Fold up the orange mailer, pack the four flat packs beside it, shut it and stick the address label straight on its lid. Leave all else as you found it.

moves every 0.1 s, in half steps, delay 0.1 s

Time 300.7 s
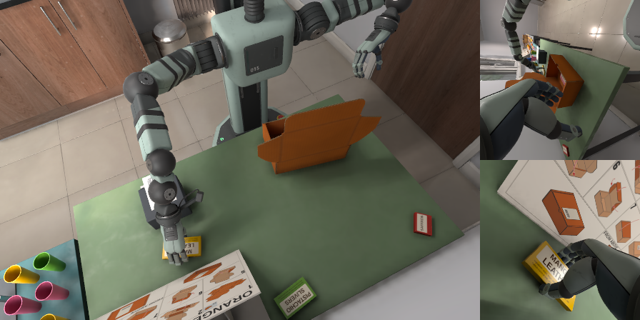C559 R445703300500600500510500401052t513506604i518571606m504571605r490570602e420637389 L587669426518587453594500535060t512497604i518424605m503425605r489424602e621654509

Rt501523497i499490499m500495499
Rt500523496i499487499m500492499
hold
Rm500492499
Ri500487499
R501476502
R501432502
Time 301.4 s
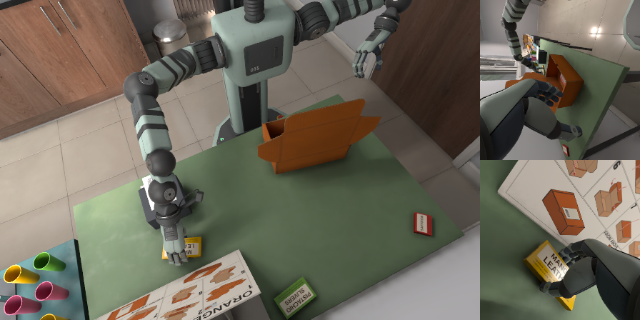C559 R445703300500600500510500401050t513509604i517571605m503571605r489571602e420637389 L587669426518587453594500535060t512497604i518424605m503425605r489424602e621654509

R503398505
R507390514e514460515
R518412533
R535448563502498499500
R545476585
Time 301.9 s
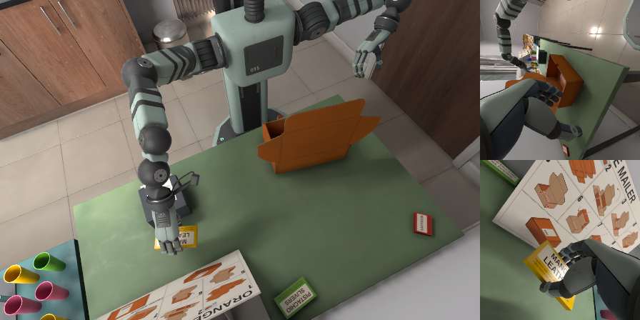C559 R447681304500600500510500401050t513509604i517571605m503571605r489571602e422627394 L587669426518587453594500535060t512497604i518424605m503425605r489424602e621654509

R549490594500498500500t499523496
R553494597499496498500
R555496596501496497500
R551496593
R551496593502498499500
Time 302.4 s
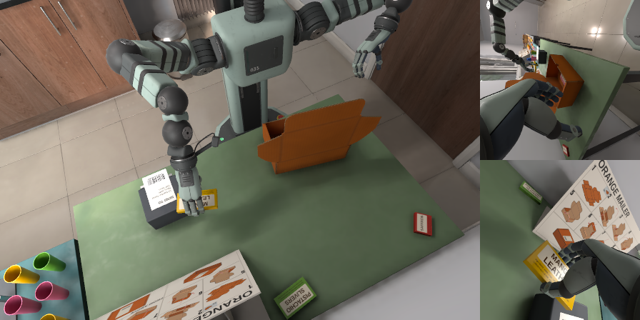C559 R460677328500600499513499401050t512509604i517571605m503571605r489571602e412621404 L587669426517587453594500535060t512497604i518424605m503425605r489424602e621654509

R552496595502496499500
R552494595
R552494595502496499500e513478514
R552496595
R552496595
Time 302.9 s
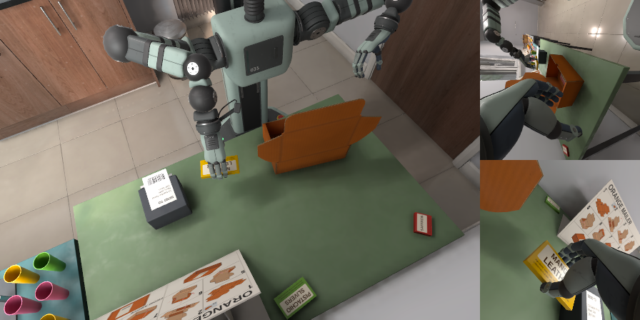C559 R474677354500600499515499401050t512509604i517571605m503571605r489571602e412616410 L587669426517587453594500535060t512497604i518424605m503425605r489424602e621654509

R553494592500496500500
R564496583
R580498561502498499500
R595498541502498499500t499522496
R601498525502496499500e600476492
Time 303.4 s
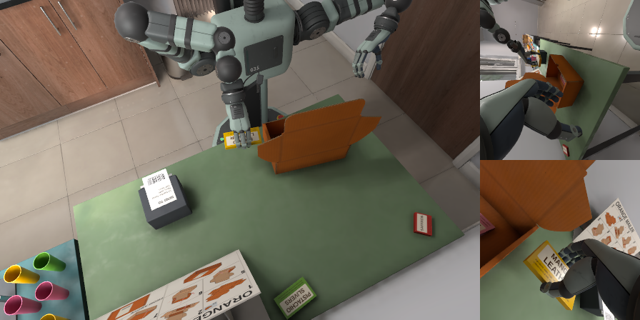C559 R491676376500600499517499402050t512509604i517571605m503571605r489571602e426604415 L587669426518587453594500535060t512497604i518424605m503425605r489424602e621654508

R603500517e604486490
R603500515500498500500e605492497
R601500516e602496505
R601500516499496498500
R593516513
